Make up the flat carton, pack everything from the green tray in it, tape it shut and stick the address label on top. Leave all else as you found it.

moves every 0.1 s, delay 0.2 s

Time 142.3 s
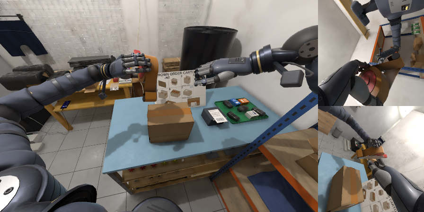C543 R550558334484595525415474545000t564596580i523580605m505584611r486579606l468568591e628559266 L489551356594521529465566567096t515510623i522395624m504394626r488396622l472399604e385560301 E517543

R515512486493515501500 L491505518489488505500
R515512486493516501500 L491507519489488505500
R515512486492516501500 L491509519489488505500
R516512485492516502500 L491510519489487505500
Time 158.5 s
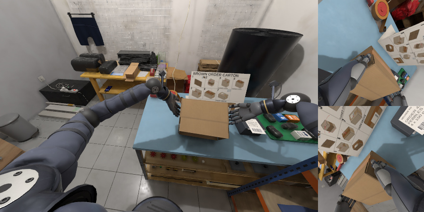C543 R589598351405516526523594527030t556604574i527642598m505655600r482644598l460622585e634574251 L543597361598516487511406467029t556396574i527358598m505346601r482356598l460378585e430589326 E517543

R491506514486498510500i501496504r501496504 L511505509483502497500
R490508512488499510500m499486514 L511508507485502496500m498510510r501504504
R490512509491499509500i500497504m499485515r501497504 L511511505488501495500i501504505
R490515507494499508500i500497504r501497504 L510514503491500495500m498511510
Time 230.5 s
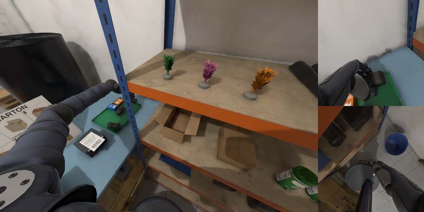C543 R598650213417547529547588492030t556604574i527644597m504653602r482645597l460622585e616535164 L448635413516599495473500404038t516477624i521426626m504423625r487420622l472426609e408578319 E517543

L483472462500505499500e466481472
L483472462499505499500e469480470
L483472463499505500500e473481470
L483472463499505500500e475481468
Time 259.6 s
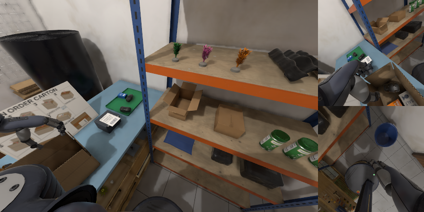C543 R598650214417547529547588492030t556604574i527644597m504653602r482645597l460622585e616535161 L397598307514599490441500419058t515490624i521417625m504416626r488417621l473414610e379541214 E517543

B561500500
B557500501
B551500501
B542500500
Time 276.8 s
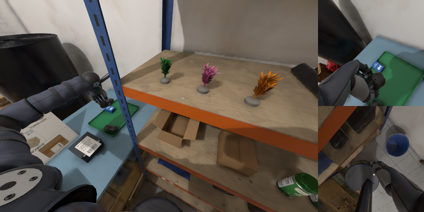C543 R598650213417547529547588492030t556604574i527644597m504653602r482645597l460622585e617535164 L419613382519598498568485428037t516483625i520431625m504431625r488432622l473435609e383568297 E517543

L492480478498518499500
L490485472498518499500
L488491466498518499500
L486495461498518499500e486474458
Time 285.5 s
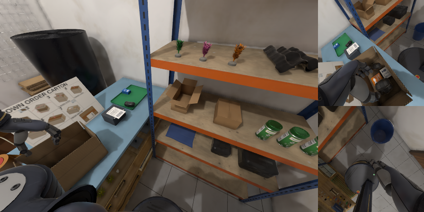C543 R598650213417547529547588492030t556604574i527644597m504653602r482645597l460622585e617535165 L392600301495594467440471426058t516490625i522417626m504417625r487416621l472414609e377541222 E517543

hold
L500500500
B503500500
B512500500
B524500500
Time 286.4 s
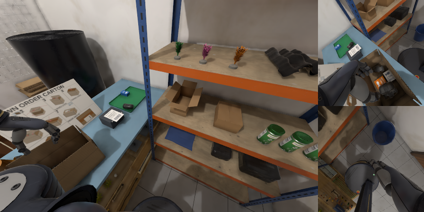C543 R599650214417547530547588492030t556604574i527644597m504653602r482645597l460622585e617535166 L392599301496594467440471426058t516490625i522417626m504417625r487416621l472414609e377540223 E517543

B562500500
B562500499
B560500499
B555500500
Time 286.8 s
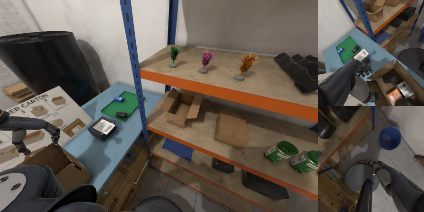C543 R598650214417547529547588492030t556604574i527644597m504653602r482645597l460622585e618535168 L392599301495594467440471426058t516490625i522417626m504417625r487416621l472414609e378540226 E517543

B547500500
B537500500
B525500500
B513500500
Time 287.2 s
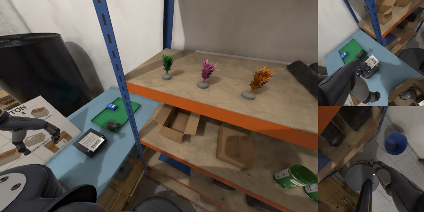C543 R598650213417547529547588492030t556604574i527644597m504653602r482645597l460622585e617535164 L392599300495594466440470426058t516490625i522417626m504417625r487416621l472414609e377540221 E517543

hold
hold
hold
hold
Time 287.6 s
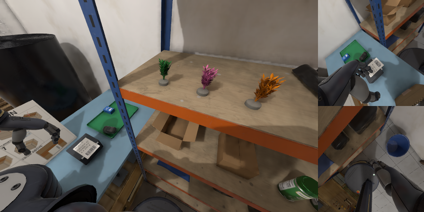C543 R598650213417547529547588492030t556604574i527644597m504653602r482645597l460622585e617535164 L392599301495594466440470426058t516490625i522417626m504417625r487416621l472414609e377540222 E517543

hold
hold
hold
hold
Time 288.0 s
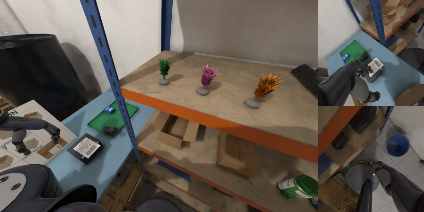C543 R598650213417547529547588492030t556604574i527644597m504653602r482645597l460622585e617535164 L392599301495594467440471426058t516490625i522417626m504417625r487416621l472414609e377540222 E517543

hold
L501500502t499501500i499498500m500498500r500498500l500499500
L504500509501498499500t499503500i499497500m500497500r500497500l500497500
L508501519502496499500
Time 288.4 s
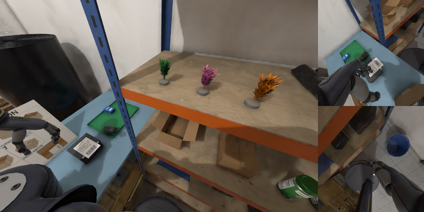C543 R598650214417547529547588492030t556604574i527644597m504653602r482645597l460622585e617535165 L392599301495594467440471426058t516490625i522417626m504417625r487416621l472414609e377540223 E517543

L514501531504494499500
L518502541505492498500
L520502544505491497500
L521502544505491498500
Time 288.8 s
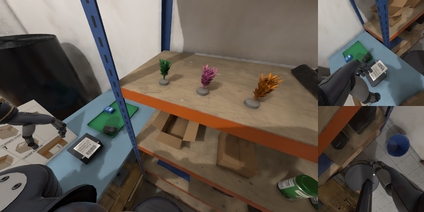C543 R598650214417547529547588492030t556604574i527644597m504653602r482645597l460622585e617535165 L396599309498595470444474422064t515493625i521414626m504414625r487414621l472411609e375541228 E517543

L521501544506491498500
L521501544506491497500
L520502544506491497500
L520503544506491498500
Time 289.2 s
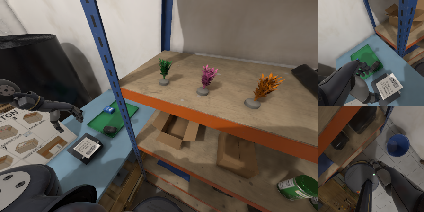C543 R598650213417547529547588492030t556604574i527644597m504653602r482645597l460622585e617535165 L405600329506597477454482413064t515493625i521414626m504414625r487413621l472411609e371542243 E517543

L518506541506491498500
L517510536506491498500
L513519527505492499500
L508529518504494499500
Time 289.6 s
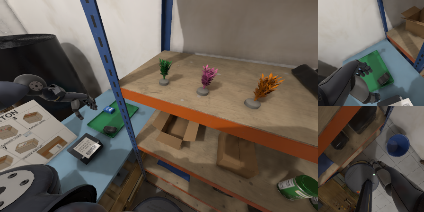C543 R598650213417547529547588492030t556604574i527644597m504653602r482645597l460622585e617535164 L414602348512598486466491406064t515493625i521414626m504414625r487413621l472411609e370546259 E517543

L504539509503495499500
L501544503503496499500
L500538500503497499500
L499527499502497499500
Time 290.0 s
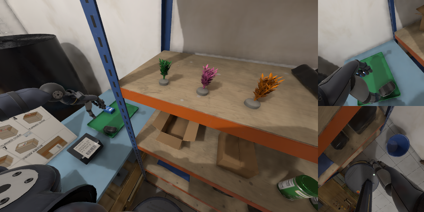C543 R598650213417547529547588492030t556604574i527644597m504653602r482645597l460622585e617535164 L419614358515599493475497403064t515493625i521414626m504414625r487413621l472411609e371549267 E517543

L499514499
hold
hold
hold
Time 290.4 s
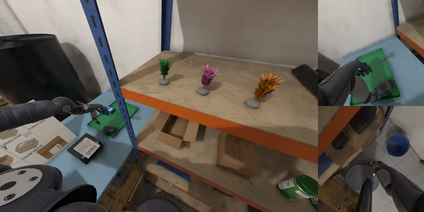C543 R598650213417547529547588492030t556604574i527644597m504653602r482645597l460622585e617535164 L419626358517598496479500402064t515493625i521414626m504414625r487413621l472411609e371550269 E517543

L502507500
L504516500500499500500
L506525500500498500500
L508530501500497500500
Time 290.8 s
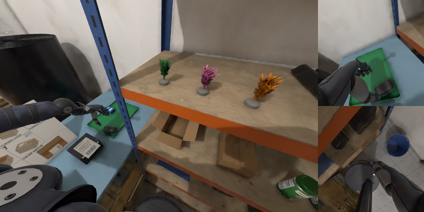C543 R598650213417547529547588492030t556604574i527644597m504653602r482645597l460622585e617535165 L419629358517599496479500402064t515493625i521414626m504414625r487413621l472411609e371550270 E517543

L509533500500497501500
L507531500
L504527500500499500500
L502523500
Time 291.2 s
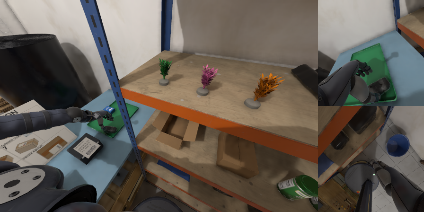C543 R598650213417547529547588492030t556604574i527644597m504653602r482645597l460622585e617535165 L422640358516599497483500401064t515493625i521414626m504414625r487413621l472411609e373555276 E517543

L501517499
L500511500
L500505500
hold
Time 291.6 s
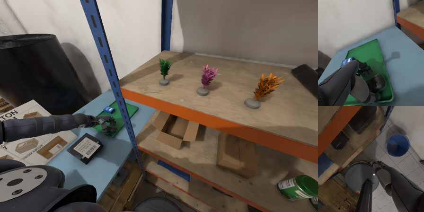C543 R598650213417547529547588492030t556604574i527644597m504653602r482645597l460622585e617535164 L423651358517599497484499401064t515493625i521414626m504414625r487413621l472411609e374559280 E517543

hold
Lt500497500i500503500m500505500r500505500l500505500
hold
Lt500497500m500505500r500505500l500504500
Lt500497500i500503500m500505500r500505500l500504500
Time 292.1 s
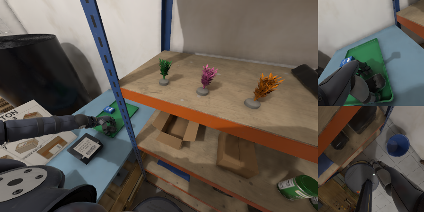C543 R598650213417547529547588492030t556604574i527644597m504653602r482645597l460622585e617535165 L423652358516599497484500401063t515493625i521415626m504415625r487414621l472413609e374559281 E517543

Lt500497500i500503500m500505500r500505500l500505500
Lt500502500i500504500m500505500r500505500
Li500505500m500505500r500505500l500504500
Li500506500m500505500r500505500l500505500
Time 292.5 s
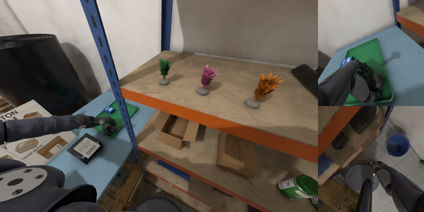C543 R598650213417547529547588492030t556604574i527644597m504653602r482645597l460622585e617535165 L423652358516599497484500401054t515489625i521419626m504422625r487422621l472420609e374559281 E517543

Li500506500m500505500r500505500
Li500507500m500505500r500505500l500505500
Li500507500m500505500r500504500l500505500
Li500507500m500505500r500505500l500505500
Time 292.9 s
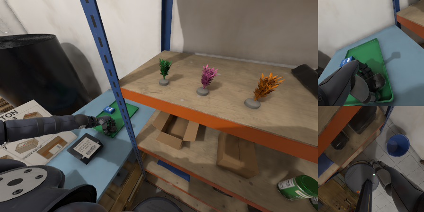C543 R598650213417547529547588492030t556604574i527644597m504653602r482645597l460622585e617535165 L423652358516599497484500401050t515492625i521425626m504428625r487428621l472425609e374559281 E517543

Li500507500m500505500r500504500l500505500
Li500507500m500505500r500504500l500505500
Li500508500m500505500r500504500l500505500
Lm500506500r500504500l500506500
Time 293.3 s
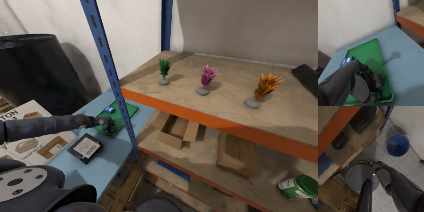C543 R598650213417547529547588492030t556604574i527644597m504653602r482645597l460622585e617535165 L423652358516599497484500401043t515492625i521434626m504434626r487434621l472432609e374559281 E517543

Li500502499m500506500r500505500l500506500
Lt501493499i500505498m500501499r500509500l500508500
Lt501484499i500509497m500501498
Lt501475497i500512496m500503497r501502499
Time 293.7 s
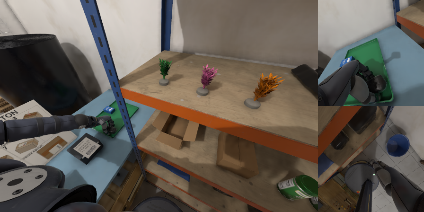C543 R598650213417547529547588492030t556604574i527644597m504653602r482645597l460622585e617535165 L423652358516599497484500401039t515494625i521440626m504440626r487439621l472439609e374559281 E517543

Lt500474497i500513496m500504498r501504499l501502499
Lt499472496i499516495m500506498
L500500500m500506499r500503499
Lr500504498
hold
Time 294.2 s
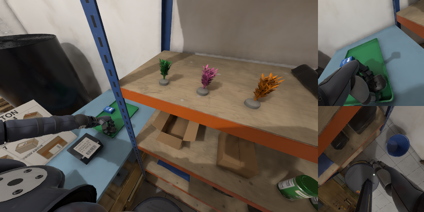C543 R598650213417547529547588492030t556604574i527644597m504653602r482645597l460622585e617535165 L423652358516599497484500401037t516492624i522441626m504441625r487442622l472444609e374559281 E517543

hold
hold
Lt498473496
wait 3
Lt497473496l502501500
hold
hold
L500493500
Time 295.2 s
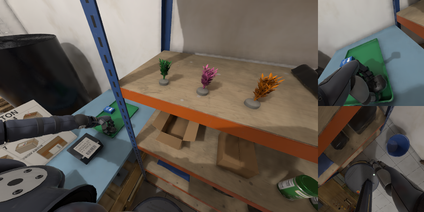C543 R598650213417547529547588492030t556604574i527644597m504653602r482645597l460622585e617535165 L423652358517599497484500401036t516493624i521441626m504441625r487443622l472444609e374559281 E517543

L500484500
L500472500
L500462500500501500500
L500455500500503500500
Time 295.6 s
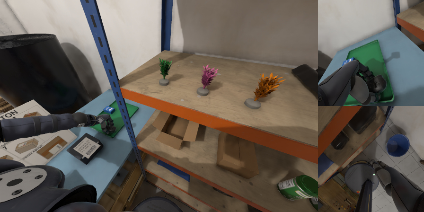C543 R598650213417547529547588492030t556604574i527644597m504653602r482645597l460622585e617535164 L423647358516599497484499401036t515493624i521441626m504441625r487442622l472443610e374558279 E517543

L500453500500505500500e495490482
L501451501500506500500e496494483
L501451500500506500500t497473496r501505498l500501499
L499454498500506500500
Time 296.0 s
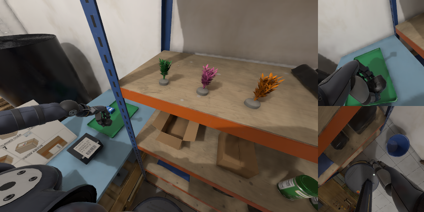C543 R598650213417547529547588492030t556604574i527644597m504653602r482645597l460622585e617535164 L423627358516599496479500402036t515493624i521441626m504441625r487442622l472443610e372552272 E517543

L497457494500506500500
L494464487500507500500
L491472480500508499500
L487480472499509499500
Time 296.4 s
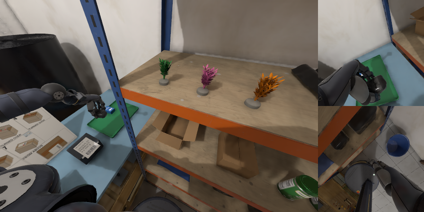C543 R598650213417547529547588492030t556604574i527644597m504653602r482645597l460622585e617535164 L423610357516599495471500404036t515493624i521442626m504441625r487442622l472443609e371549266 E517543

L483488465499509500500
L481493460500509500500e501495458
L480496457500510500500e503499456
L479497456499510500500e505501456
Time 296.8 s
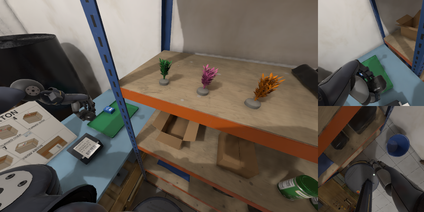C543 R598650213417547529547588492030t556604574i527644597m504653602r482645597l460622585e617535164 L416600342515599493457500410036t514493624i521442626m504441625r487442622l472443609e370545253 E517543

L480498457499510500500
L484498466499508500500
L489499477499506500500
L494500489
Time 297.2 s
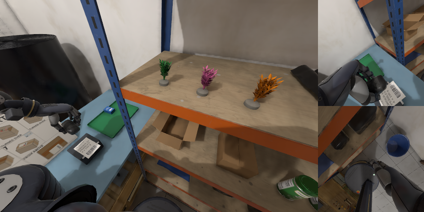C543 R599651214417547529547588492030t556604574i527644597m504653602r482645597l460622585e617536165 L409599325514599491446501416036t514493624i521442626m504441625r487442622l472443609e373546233 E517543

L498500497
hold
hold
B497500500
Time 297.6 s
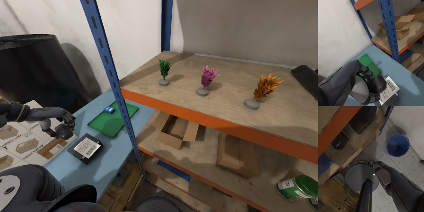C543 R598651213417547529547588492030t556604574i527644597m504653602r482645597l460622585e617536165 L406599319514599490441500419036t514493624i521442626m504441625r487442622l472443609e374547228 E517543

B488500500
B476500499
B465500499
B454500499
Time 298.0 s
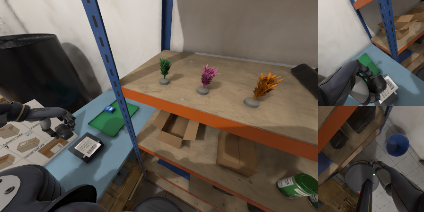C543 R598651213417547529547588492030t556604574i527644597m504653602r482645597l460622585e617535165 L405599319514598489441499419036t514493624i521442626m504441625r487442622l472443609e374546228 E517543

B446500499
Lt498472497i499514495m500504499r501506497 B441500499
B438500498
B437500498
